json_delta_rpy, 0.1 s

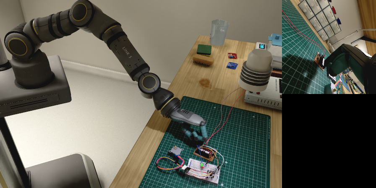R 460 -545 31, 9 -47 -88, 54 -72 44, 0, tips 18 37 68, 15 41 105, 5 37 63. Camera 117 -951 559, 31 76 -58, 93 -38 0

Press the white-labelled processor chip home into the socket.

{"arm": {"position": {"x": 0.9, "y": -0.6, "z": 0.3}, "rotation": {"roll": 1.2, "pitch": 0.6, "yaw": 0.1}}}
